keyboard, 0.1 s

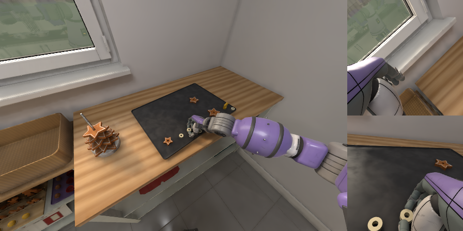R 77 497 355, -40 91 -3, -7 0 100, 9, tips 17 29 106, 18 62 108, 6 44 74, -10 40 66. L -491 163 239, 1 100 0, 29 0 -96, 96, tips 15 12 123, 21 -106 124, 4 -106 125, -13 -107 122. Base. Camera 508, 0 73 68, 100 0 0

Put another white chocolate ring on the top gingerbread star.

R> a12 r14 s2 q1 x5
